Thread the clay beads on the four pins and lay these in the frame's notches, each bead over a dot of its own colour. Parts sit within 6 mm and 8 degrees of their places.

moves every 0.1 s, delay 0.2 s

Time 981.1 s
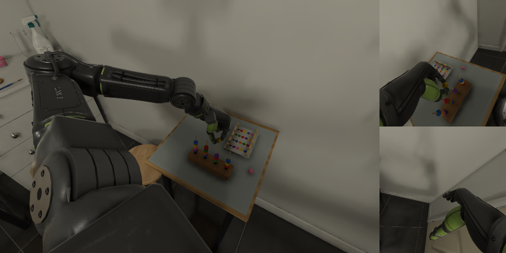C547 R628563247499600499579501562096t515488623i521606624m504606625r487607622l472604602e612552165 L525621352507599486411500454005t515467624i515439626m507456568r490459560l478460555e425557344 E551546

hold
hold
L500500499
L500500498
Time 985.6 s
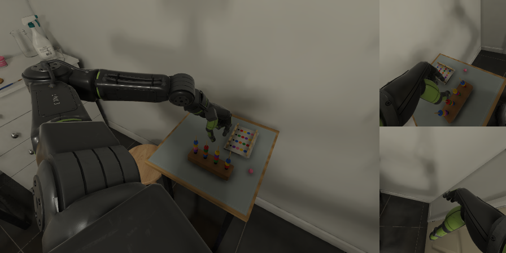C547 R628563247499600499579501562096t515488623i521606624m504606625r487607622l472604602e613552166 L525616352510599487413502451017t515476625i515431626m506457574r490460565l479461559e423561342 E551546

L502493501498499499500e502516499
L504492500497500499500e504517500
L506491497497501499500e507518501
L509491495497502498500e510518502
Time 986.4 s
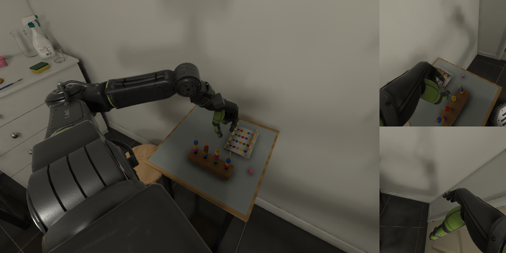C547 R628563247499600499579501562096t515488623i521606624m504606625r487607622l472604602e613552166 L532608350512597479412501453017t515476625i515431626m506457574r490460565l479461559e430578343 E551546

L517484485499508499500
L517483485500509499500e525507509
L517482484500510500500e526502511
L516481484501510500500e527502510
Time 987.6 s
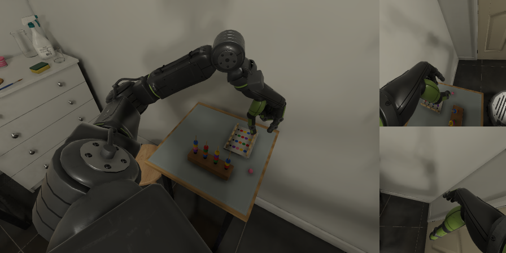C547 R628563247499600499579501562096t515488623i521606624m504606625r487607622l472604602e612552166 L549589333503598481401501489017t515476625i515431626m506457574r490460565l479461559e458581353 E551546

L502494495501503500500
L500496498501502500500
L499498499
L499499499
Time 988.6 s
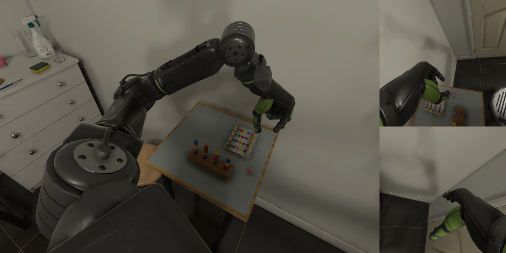C547 R628563247499600499579501562096t515488623i521606624m504606625r487607622l472604602e612552166 L551586332501599484400500495021t515478625i515428626m506457574r490460565l479461559e464579354 E551546

L505541509
L505546509
L505548509
L506548509
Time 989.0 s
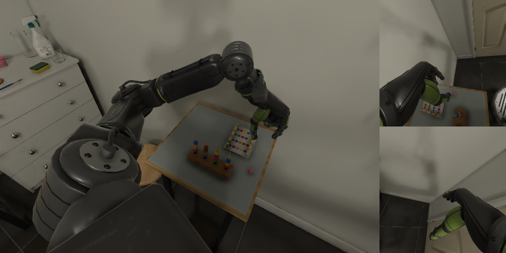C547 R628563247499600499579501562096t515488623i521606624m504606625r487607622l472604602e612552166 L553598335500599484400500495026t515481625i515426626m506457574r490460565l479461559e461583352 E551546

L505547508
L505547508
L505548507
L505548507
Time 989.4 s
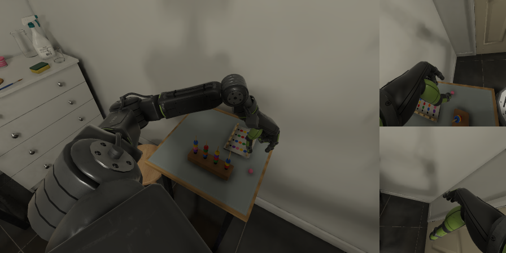C547 R628563247499600499579501562096t515488623i521606624m504606625r487607622l472604602e612552165 L556622340500599484400499495026t515481625i515426626m506457574r490460565l479461559e458593347 E551546

L504546507
L503544506
L502536504
L501525502
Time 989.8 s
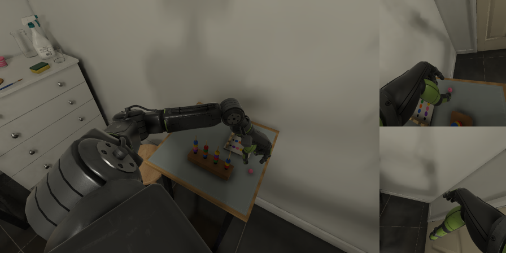C547 R628563247499600499579501562096t515488623i521606624m504606625r487607622l472604602e612552165 L559644343500599484400499495026t515481625i515426626m506457574r490460565l479461559e459600343 E551546

L500513500
L499503500
hold
hold
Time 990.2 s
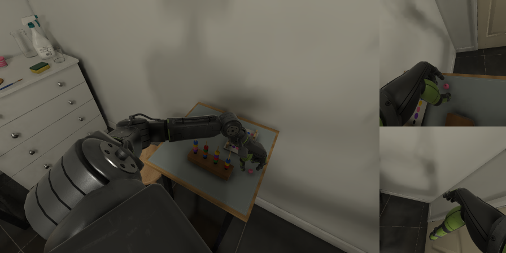C547 R628563247499600499579501562096t515488623i521606624m504606625r487607622l472604602e612552165 L559654344500599484400500495026t515481625i515426626m506457574r490460565l479461559e460603342 E551546

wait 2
L500498500
hold
L499499500500500499500
hold
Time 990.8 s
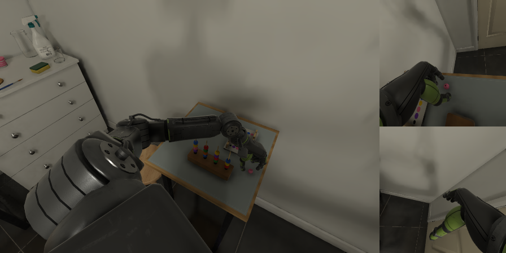C547 R628563247499600499579501562096t515488623i521606624m504606625r487607622l472604602e612552166 L559653344500599484400500495026t515481625i515426626m506457574r490460565l479461559e460603342 E551546

hold
L500502500
L501505500500500501500
L501508500
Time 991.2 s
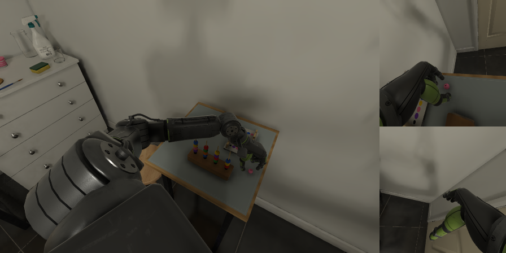C547 R628563247499600499579501562096t515488623i521606624m504606625r487607622l472604602e612552166 L559653344501599484400501495026t515481625i515426626m506457574r490460565l479461559e460603342 E551546

L501508501
L500507500
L500504499
L499501499
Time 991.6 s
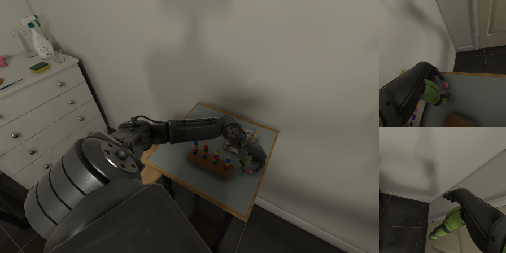C547 R628563247499600499579501562096t515488623i521606624m504606625r487607622l472604602e612552166 L560657345500599484400500495026t515481625i515426626m506457574r490460565l479461559e461604341 E551546

L499500500
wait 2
Lt500492500i500507500
L500500500t500486500i500513500
Lt500487500i500513500
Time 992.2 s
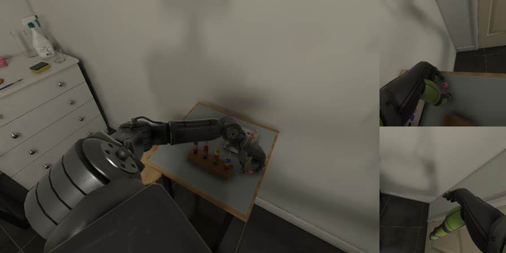C547 R628563247499600499579501562096t515488623i521606624m504606625r487607622l472604602e612552166 L560658345501599484400500495026t515481625i515426626m506457574r490460565l479461559e461604341 E551546

Lt500495499i500506499
L499500499t500491497i501510497m500500498r500500498l500499498
Lt501487496i502513496m500500497r500500497l501500497
Lt501490498i502510498m500500497l501499497
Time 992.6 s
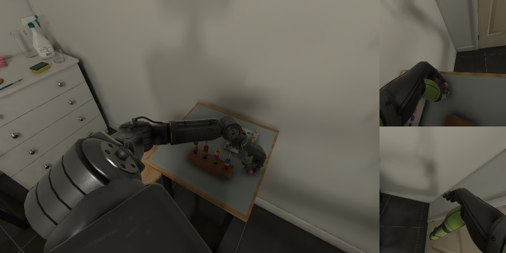C547 R628563247499600499579501562096t515488623i521606624m504606625r487607622l472604602e612552166 L560658345500599484400500495007t515469624i515437625m506456574r490460565l479461559e461604341 E551546

Lt501494499i501505499m500500497r500500497l501499498
Lt500496499i500504499m500500497r500500497l500500498
L499500499t501495499m500500497l500500498
Lm500500497r499499498l500499498
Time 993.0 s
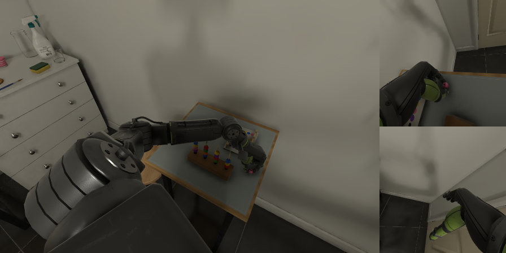C547 R628563247499600499579501562096t515488623i521606624m504606625r487607622l472604602e612552166 L560658345500599484400500495005t515467624i516440625m506456570r490460562l479460556e461604341 E551546

hold
Lt501493498i501505498m500500498
Lt501492498i501506498r500499499l500500499
L499494499t501491498i501508498m500499498r500499498l500500498
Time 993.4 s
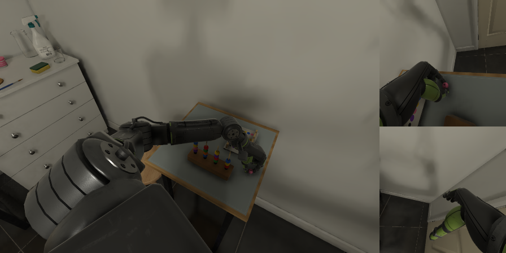C547 R628563247499600499579501562096t515488623i521606624m504606625r487607622l472604602e612552166 L560658345500599484400500495005t515468624i515439625m506456567r490459559l479459554e461604341 E551546

L499484499t501490497i501510497m500499498
L498470500501498499500t501494498i501507498m500499498r500499498l500499499
L495457500500495500500t501497499i501504499r500499500
L491449500500491500500m500501501r500500501l501500501
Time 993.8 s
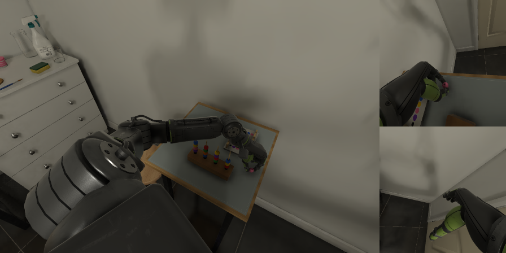C547 R628563247499600499579501562096t515488623i521606624m504606625r487607622l472604602e612552165 L560651344501599485400500494005t515467624i515439625m506455564r490458557l478459552e460602342 E551546

L485448500500489500500t501495499i501505499m500501502l501501502
L477450500500488500500t501493498i501506498
L470454500499487500500t501492498i501507498m500500499l500500499e472471508
L464462500499488500500t501491498i501509497r500499498
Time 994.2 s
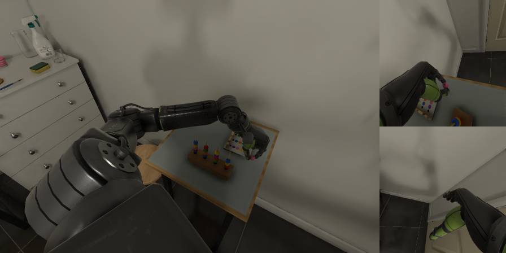C547 R628563247499600499579501562096t515488623i521606624m504606625r487607622l472604602e612552165 L555632345503599485402500481005t515467624i516439626m506456566r490458558l479459553e455596345 E551546

L460471501500489500500t501490497i501510497m500499498
L464487500500492501500t501489497i501511497l500499499
L475502500499495501500
L487509500499498500500t500492498i501509497m500500499r500500499
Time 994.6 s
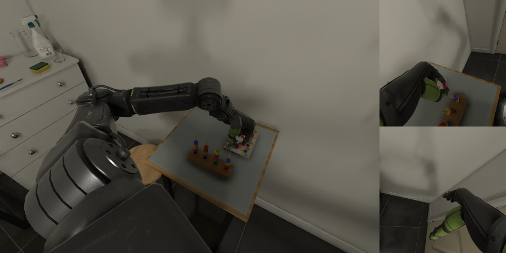C547 R628563247499600499579501562096t515488623i521606624m504606625r487607622l472604602e612552166 L538617345506599486407500463005t516467624i516439625m506455564r490457557l478459552e437578347 E551546

Lt500496499i501505498
Lt500497499i501503499m500501502r500501501l501501501
Lm500501503r500501503l501501502
Lm500501503l501501503
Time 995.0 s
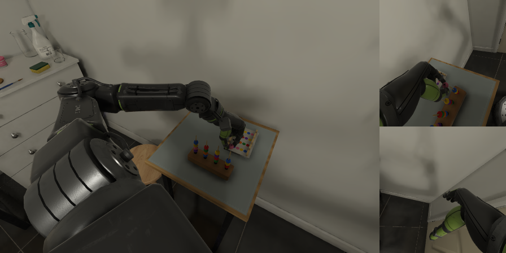C547 R628563247499600499579501562096t515488623i521606624m504606625r487607622l472604602e612552166 L535620346506599485408500461006t515467624i516439625m507455563r490458556l478458551e433575346 E551546

L499500497t500495499i500505499m500500502
L500502495
L501503495
L501503498
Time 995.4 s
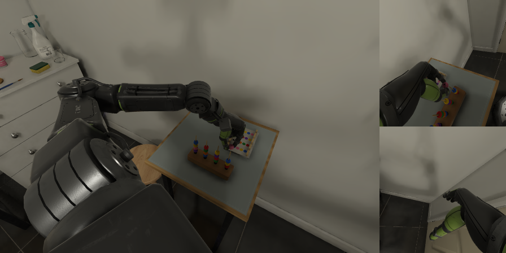C547 R628563247499600499579501562096t515488623i521606624m504606625r487607622l472604602e612552166 L535621345506599485408500461005t515467624i515439626m507456566r490458559l479459554e433575346 E551546

L500503499
L499504499t501496499m500500501r500500501
L499505499
L499505499
